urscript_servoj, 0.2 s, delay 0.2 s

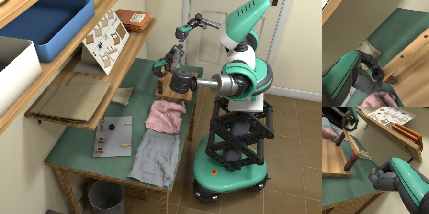R joints -5 65 27 91 128 -69 -70, 477 -417 163, 31 41 -86, 53 68 51, 0, tips 35 65 102, 20 42 64, 5 40 64, -10 38 59, -22 37 55. L joints 117 32 -103 115 64 -71 80, 503 3 178, 1 0 -100, -99 17 -1, 29, tips 15 -24 124, 24 -69 125, 6 -66 125, -10 -43 56, -22 -42 51. Torso joints 196. Base. Camera 133 1469 1286, 18 -72 -67, -97 -25 0
servoj([-0.0932, 1.1432, 0.4666, 1.5831, 2.2380, -1.2019, -1.2200]) # right
rq_move(255) # right
set_thumb([0.035, 0.065, 0.102]) # right
set_index([0.020, 0.042, 0.064]) # right
set_middle([0.005, 0.040, 0.064]) # right
set_ring([-0.010, 0.038, 0.059]) # right
set_little([-0.022, 0.037, 0.055]) # right
servoj([2.0456, 0.5516, -1.7963, 1.9987, 1.1119, -1.2405, 1.4023]) # left
rq_move(178) # left
set_thumb([0.015, -0.024, 0.124]) # left
set_index([0.024, -0.069, 0.125]) # left
set_middle([0.006, -0.066, 0.125]) # left
set_ring([-0.010, -0.043, 0.056]) # left
set_little([-0.022, -0.042, 0.051]) # left
set_torso([0.196])
set_base([0.000, 0.000, 0.0000])

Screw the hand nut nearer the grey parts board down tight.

servoj([-0.0923, 1.1437, 0.4649, 1.5818, 2.2383, -1.2021, -1.2215]) # right
set_thumb([0.035, 0.065, 0.103]) # right
set_ring([-0.009, 0.037, 0.059]) # right
set_little([-0.021, 0.037, 0.055]) # right
servoj([2.0236, 0.6405, -1.7896, 1.9921, 1.1977, -1.0294, 1.0118]) # left
rq_move(218) # left
set_thumb([0.015, -0.032, 0.122]) # left
set_index([0.024, -0.063, 0.124]) # left
set_middle([0.006, -0.062, 0.123]) # left
set_ring([-0.011, -0.043, 0.056]) # left
